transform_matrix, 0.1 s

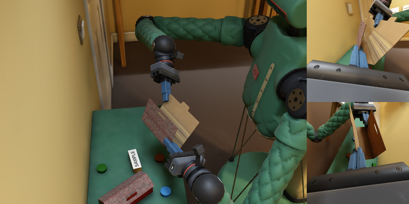R 557 139 210, 10 87 -47, 69 28 67, 0. L 586 321 186, 37 -93 1, -84 -34 -42, 0. Camera 719 1082 1008, -9 -76 -65, -99 15 -3
right matrix: -0.717 0.690 0.103 0.557 0.395 0.280 0.875 0.139 0.575 0.668 -0.473 0.210; gripper: 0.000
left matrix: -0.392 -0.841 0.372 0.586 -0.150 -0.340 -0.928 0.321 0.907 -0.420 0.007 0.186; gripper: 0.000

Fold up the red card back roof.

right matrix: -0.717 0.691 0.097 0.556 0.388 0.279 0.878 0.139 0.580 0.667 -0.468 0.211
left matrix: -0.507 -0.783 0.360 0.587 -0.186 -0.309 -0.933 0.323 0.841 -0.540 0.011 0.172
